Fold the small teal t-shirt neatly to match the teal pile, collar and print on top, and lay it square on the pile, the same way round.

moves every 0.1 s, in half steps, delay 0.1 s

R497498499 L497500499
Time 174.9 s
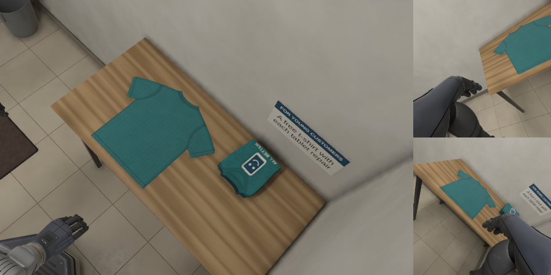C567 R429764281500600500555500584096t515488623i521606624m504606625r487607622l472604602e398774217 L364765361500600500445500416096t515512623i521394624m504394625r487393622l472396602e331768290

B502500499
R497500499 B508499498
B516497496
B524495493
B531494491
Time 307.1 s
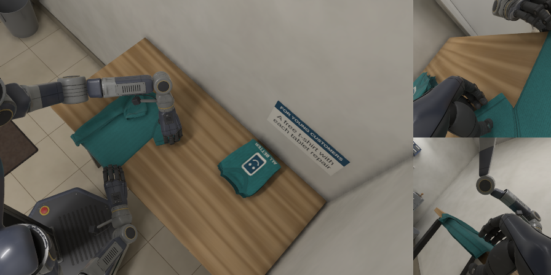C567 R443841349477557579484418555050t515514624i521579625m504579625r487580621l472582609e429801236 L494835389500600500471500596026t515474624i521433625m504433625r487432621l472430610e414782405

R494498513 L499504498
R495498515 L497504499
R495498515 L497504499
R495498515499500498500 L497504499
R495500512t500501500r500497500l500497500 L499502498
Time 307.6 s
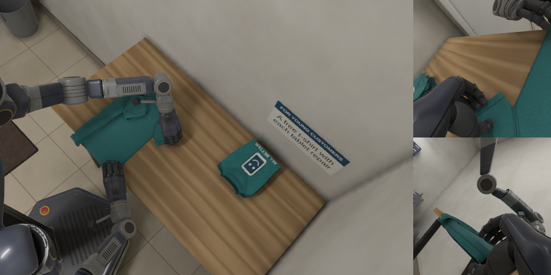C567 R441841354477558578484418555050t515514624i521579625m504579625r487580621l472582609e428802239 L494836389501600500472500596026t515474624i521433625m504433625r487432621l472430610e414783405

R496498505t501508500i500496500m500498500r500494500l500494500
Rt500504500i500497500m500497500r500497500l500498500
R498496497t500506500i500497500m500498500r500496500l500496500
R500496496t501513498i500492499m500495499r500495500l500495500
R500498496t500501500i500499500m500499500r500496500l500495500
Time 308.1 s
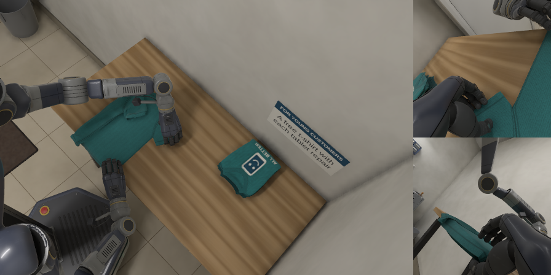C567 R441841354478558578484418556038t515522624i521574625m504576625r487574622l472576610e428802239 L494836389501600500472500596026t515474624i521433625m504433625r487432621l472430610e415783405

R500498496t500508498i500495499m500496499r500496500l500496500
R500498496t499497501i500499501m500498501r500499500l500499500
R500498496t500503500i500498500m500499500r500498500l500498500
R499498494t501511498i500494499m500497500r500498500l500498500 L497498499498500501500
Rt500503500i500495500m500495500r500496500l500496500
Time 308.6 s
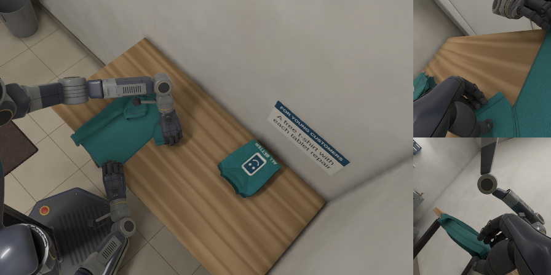C567 R441840354478558578484418555030t515526624i521570625m504573625r487570621l472572610e428802238 L494836389501600500472500596026t515474624i521433625m504433625r487432621l472430610e415783405

R498496497
R498496497t499498502i500498501m500496501r500496500l500496500
R500498496i500497500m500495500r500497500
R500498496t500505499i500496499m500498499r500495500l500495500
Rt502518494i499489497m500494498r500494500l501494500
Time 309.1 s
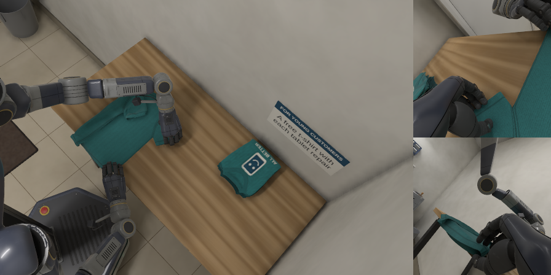C567 R442840352478558578484418556018t515531624i521563625m504565625r487564622l472566610e429801237 L494836389500600499472501596026t515474624i521433625m504433625r487432621l472430610e415782405

R498496497t503528489i499484495m500492497
R498496497t503525489i499486495r500497500
R500498496t502517492i500489496m500494498r500498500l500498500
R500498496i500487495r500498500l500498500
R500496496t502515492m500497499r500498500l500497500
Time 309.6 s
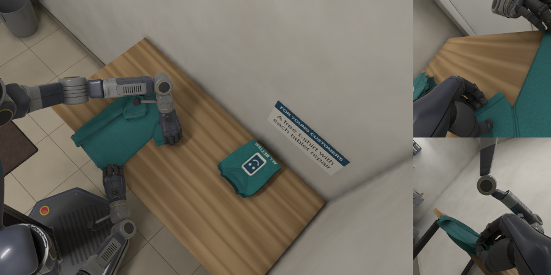C567 R442839352478558578484418556000t516546620i521558624m504557623r487558622l473560610e429801236 L494836389500600499472501596026t515474624i521433625m504433625r487432621l472430610e415782405

Rt502516493i499486495m500497500r500498500
R498498497r500498500
Ri498485495m500496499r500498500l500499500
Rt502517492i498483494r500498500l500498500
Rm501495499r500498500
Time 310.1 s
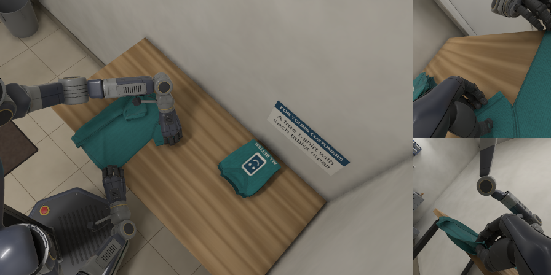C567 R442839351478558578484418556000t516547620i520559625m504556623r487555622l473556610e429801236 L494836389500600499472501596026t515474624i521433625m504433625r487432621l472430610e415782405

Ri500482493r500498500l500498500
Rt503518491m501495498r500498500l500498500
hold
Rt502519491m500495498
Ri497482493r500499500
hold
Rt501519490i497481493m500495498l500499500
Rr500499500
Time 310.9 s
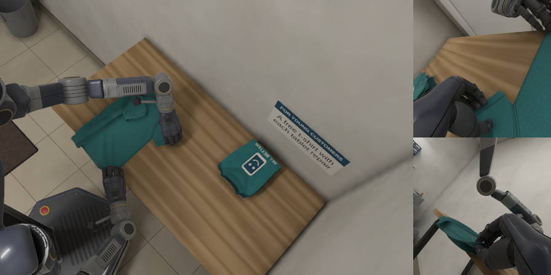C567 R442839351478558578484418556000t517547621i522559626m504554624r487551622l472553610e429801236 L494836389500600499472501596026t515474624i521433625m504433625r487432621l472430610e415782405

hold
Rt502520490i498480492m501495498l500499500
Rr500499500
L499502498
Rt502521489m500494497 L499504498
Rl500499500 L497506499
L497506499
L497506499
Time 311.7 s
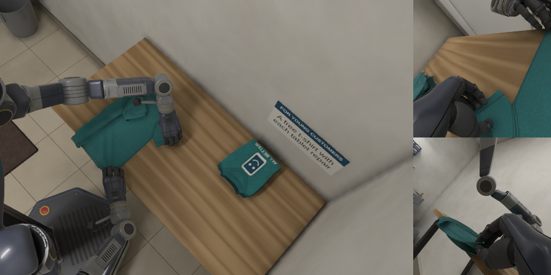C567 R442839351478558578484418556000t517547621i522559626m504554624r487551622l472552610e429801236 L494837389500600499472501596026t515474624i521433625m504433625r487432621l472430610e415783405

R499500498 L497508499
hold
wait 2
L498506501t500498500r500504500l500504500
L498506504t501488497i500506498m500503499r500505500l500506500
L496506505t502478493i499511497m500505498
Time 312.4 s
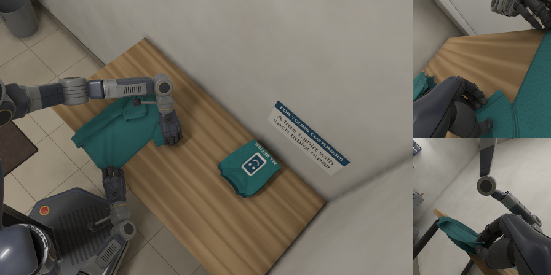C567 R442839351478558578484418556000t517547621i522559626m504554624r487551622l472552610e429801236 L494837390500600499472501596018t515468623i521436624m504434624r487436621l472434610e415782405

L496506505t503471489i499515496m500508498
L496504505r500502500
L495502507i500509497m500505499r500503500l500502500
L495504507t502487494i500511496m500504499r500503500l500503500
L495506507t502486494i500512496m500505499r500503500l500503500
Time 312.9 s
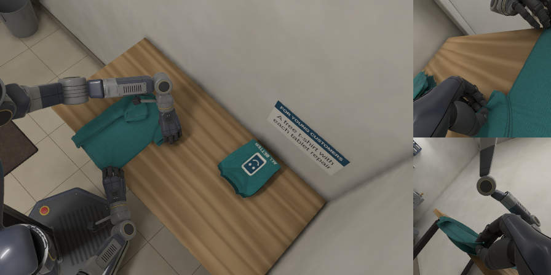C567 R442839351478558578484418556000t517547621i522559626m504554624r487551622l472552610e429801236 L494838391500600499472501596000t517454619i521440624m504440623r487440621l472438610e415782405

L495506507i499513496l500503500
L493506508t501486494m501505499r500502500
L493506508503500501500t501485493i499515495m501505498r500502500l500502500
L495506507m501506498r500502500l500502500
L495506507t502484492r500502500
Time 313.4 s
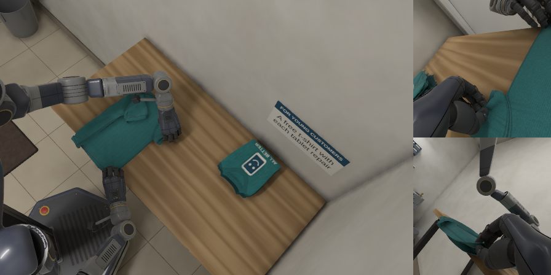C567 R442839351478558578484418556000t517547621i522559626m504554624r487551622l472552610e429801236 L493838392501600499472501596000t516454620i520440624m504441624r487443621l472441610e415782405

L494508510i500516495
L494506510m500506498l500501500
Lr500501500
Lt502482492i499516494m500507498r500502500l500501500
Ll500501500
Li499517494
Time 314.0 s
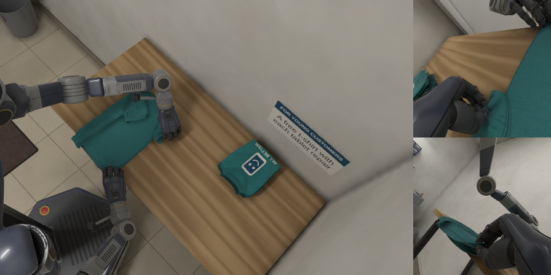C567 R442839351478558578484418555000t517547621i522559626m504554624r487551622l472552610e429801236 L493837393501600499472501596000t517454621i521440625m504442625r487446621l472443610e415782406

Lt502481491m500508497r500501500l501502500
hold
Li499518493r500502500
Lt502480490m501508497l500501500
Li499519493
R498496501498498497500 L494504501500498500500
R498494501495496496500 L492500502499496498500l500501500
R497494502493496495500 L491498505499494498500t501479489r500501500
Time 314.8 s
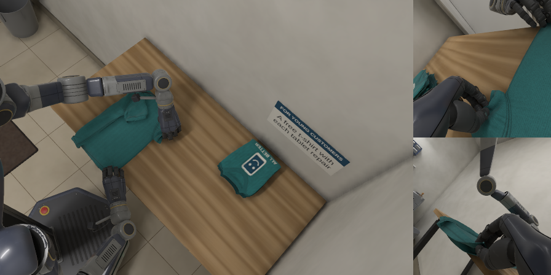C567 R442839351478559578482419556000t517547621i522559626m504554624r487551622l472552610e430800235 L493837394501600499471501596000t518454621i523441626m504444625r487448621l472446610e413783406

R497492502492496493500 L493494504497494499500
R497492502492496493500 L493490504496494498500
R497494502492496493500 L492488502498494497500
R495492503491496492500 L493486504498492497500i497519492m500507497
R495492503490494490500 L492486507495492496500l500501500
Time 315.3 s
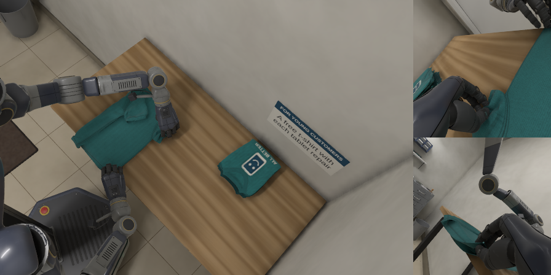C567 R441837352478567571475426562000t517547621i522559626m504554624r487551622l472552610e435799233 L491835395503600497465504594000t518454621i523441626m505446624r487449621l472446610e409785406

R495490503490494490500e538486494 L491486505495492496500
R493490504488494491500e542484497 L490484506496492498500
R493490504488494491500e543484498 L489484509495492496500t501479489
R494490506487494489500e548484503 L487484510495490496500
R492490507487492489500e554480506 L486484508495490496500
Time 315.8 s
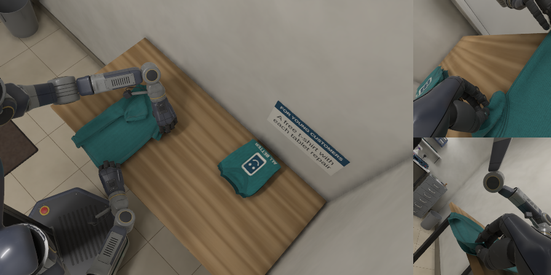C567 R440835353481576562465436568000t517547621i522559626m504554624r487551622l472552610e446794232 L489831397508599493458510590000t518454621i523441626m504447624r487449621l472447610e403788407

R492488507487492489500e562474511 L487484510495490496500
R491488508486494487500e569468516 L485484511494488494500
R491490508486494487500e576462523 L484484512494488494500
R489490509484492488500e582454534 L481486515494490497500
R490490510483492487500 L481484515494490497500
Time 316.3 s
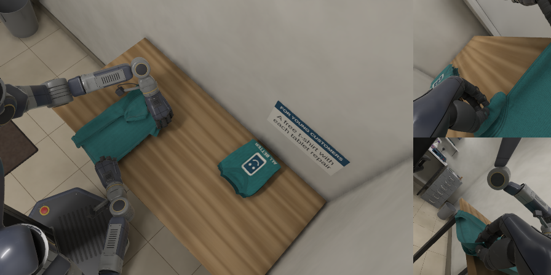C567 R438833355486586549453451573000t517547621i522558626m504554624r487551622l472552610e467784238 L486827400513598489449516585000t518454621i523441626m504447624r487449621l472447610e397792406

R490490510485492486500 L481486515494488494500
R487492510484492488500 L479488516494488494500t501479489
R485490511484490488500 L478488517494488494500
R485490511483490487500 L478488517494488494500
R485492511483492487500 L478492517494486494500
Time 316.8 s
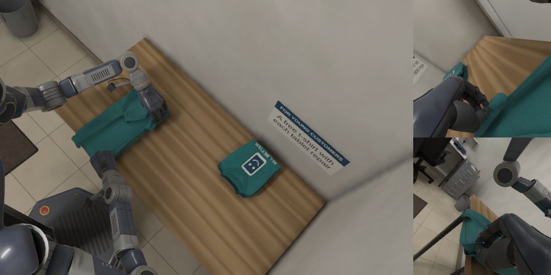C567 R436831358494594534441469574000t517547621i522558626m504554624r487550622l472552610e486767256 L481824405520597485441524577000t518454621i523441626m504447624r487449621l472447610e390795403

R486494512483492487500e516480556 L477494516493486495500
R486496512482492485500 L478494515493488495500
R488496511482492485500 L479496516494488494500
R487498510483492487500 L478498517494488494500
R487498510483492487500 L478500517494488494500
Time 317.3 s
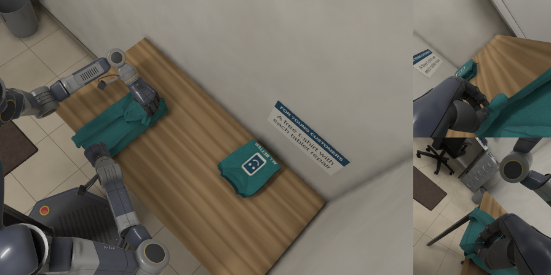C567 R433830361505598517432491573000t516547621i522559626m504554624r487550622l472552610e488763271 L475822410527594482433532567000t518454621i523441626m504447624r487449621l472447610e383799398

R487500510483492487500 L479500516494488494500
R487500510483492487500 L480502514495488496500
R487502510483492487500 L480504514495488496500
R489502509486492487500 L482506513494488494500
R488502507486490487500 L484506512494488494500
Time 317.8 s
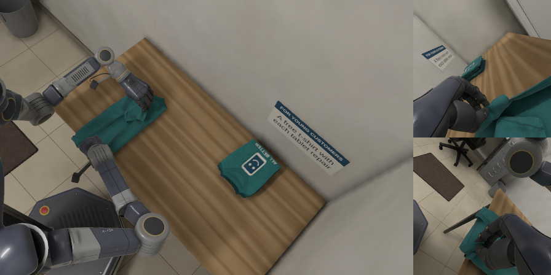C567 R430830363517599502427511567000t516547621i522559626m504554624r487550622l472552610e487758288 L470823415534592480428539557000t518454621i523441626m504447624r487449621l472447610e379802393

R490502506484492488500 L484508512495490496500
R492504507484492488500e484480553 L485508511495490496500
R492504507486492487500e483480551 L486508508495490496500
R491504505487494489500e482486545 L488508507495490496500
R493504504488494491500 L490508506495490496500
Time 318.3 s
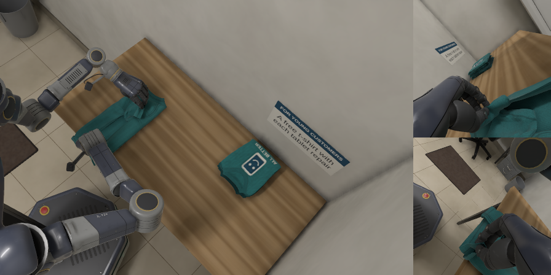C567 R428831365529595489424529558000t516547621i522559626m504554624r487550622l472552610e483753302 L466826418541589479425545547000t517453621i523441626m504446624r487449621l472447610e377804388

R493506504488492491500 L490508506495490496500
R494506501490494490500 L490510503495492496500
R494506501490494490500 L492510502496492498500
R494506501490494490500 L493508504496492498500
R495504503491496492500 L492508502498492497500
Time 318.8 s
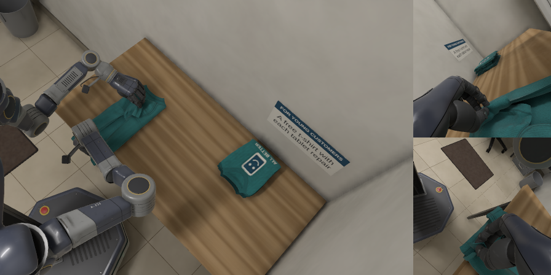C567 R427833366539590480424544549000t516547621i522559626m504554624r487550622l472552610e477752311 L464829420546586479422550538000t517453621i523441626m504446624r487449621l472447610e376805384

R497502502492496493500 L494508501498494497500
R497502499492496493500 L496506500498494497500
R497504499493496495500 L496506500496494498500
R497504499494496494500 L497506499497496499500
R497502499495496496500 L497504499499496498500
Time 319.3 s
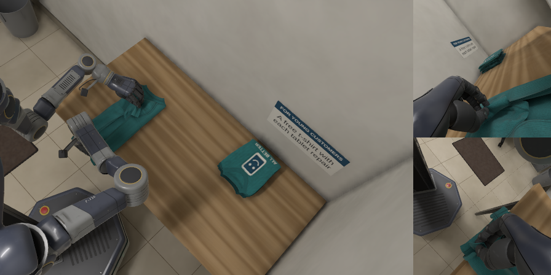C567 R427834367544586475425551543000t516547621i522559626m504554624r487550622l472552610e473751317 L463831421549585479422553532000t517453621i523441626m504446624r487449621l472447610e376806381

hold
R499500498499500498500 L499498498
hold
hold
hold
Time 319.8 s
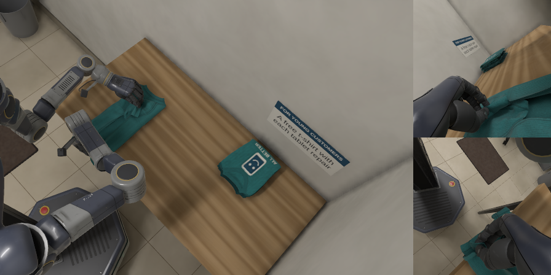C567 R427834367546585474426553541000t516547621i522559626m504554624r487550622l472552610e472751318 L463831421550584480422554531000t517453621i523441626m504446624r487449621l472447610e375806380

hold
R500498496 L500498496
hold
hold
hold
hold
L499498498
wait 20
Ri498479492
hold
hold
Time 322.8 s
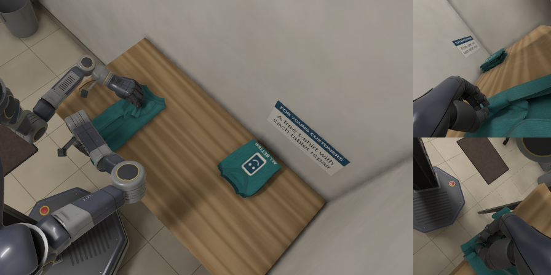C567 R427834367546585474426553541000t517547621i524558627m504554624r487550622l472552610e472751317 L463831421550584480422554531000t517453621i523441626m504446624r487449621l472447610e375806380

Rr500499500
Rt502521489
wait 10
R497502499 L499500498
R496502500 L497504499
R494502501 L497504499
R494502501 L497504499
